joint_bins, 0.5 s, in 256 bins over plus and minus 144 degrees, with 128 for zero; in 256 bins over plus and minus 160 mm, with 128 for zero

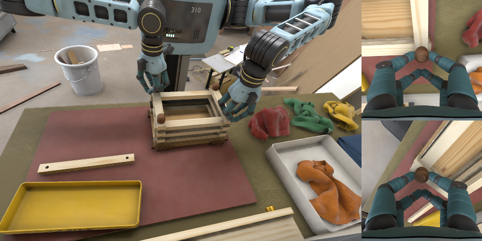R joints 112 50 -99 134 -75 86 -139, 324 -131 166, 0 0 -100, 74 67 0, 20, tips 19 -18 131, 19 18 131, -19 6 127, -19 -5 127. L joints 114 34 -109 100 -72 82 150, 465 113 165, 0 0 -100, 3 100 0, 20, tips 18 18 131, 19 -18 131, -19 -6 127, -19 5 127. Torso joints 662. Base. Camera 790 -162 551, -62 20 -76, 17 98 12

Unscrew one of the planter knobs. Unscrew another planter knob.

128 127 128 127 128 128 121 12 127 127 128 128 127 128 128 128 128 128 128 128 128 128 127 128 128 128 135 12 128 128 128 128 128 128 128 128 128 128 128 128 128 128 128 128
